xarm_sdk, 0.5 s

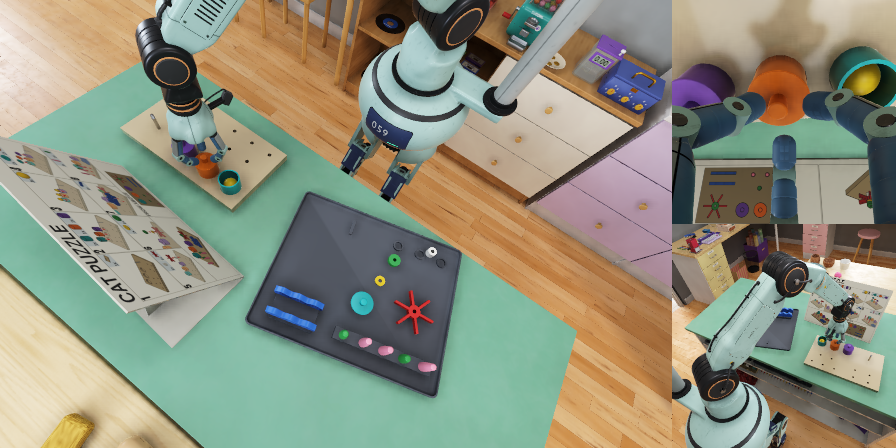R 474 -275 91, 1 -3 -100, 59 81 -2, 30, tips 0 -23 147, 20 12 147, -19 11 146. Base. Camera 697 154 688, -41 -13 -90, -57 81 14
arm.set_servo_cartesian([474.2, -275.1, 91.3, -178.9, 1.6, 143.9])
arm.set_gripper_position(179)
arm.move_thumb(0.0, -23.1, 146.6)
arm.move_index(20.3, 11.6, 146.6)
arm.move_middle(-19.2, 11.4, 146.1)
base.move(0.0, 0.0, 0.0)

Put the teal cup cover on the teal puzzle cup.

arm.set_servo_cartesian([480.6, -185.6, 116.1, -178.9, 1.5, 143.9])
arm.set_gripper_position(139)
arm.move_thumb(0.0, -21.5, 147.1)
arm.move_index(18.6, 11.1, 146.7)
arm.move_middle(-18.3, 11.0, 146.7)
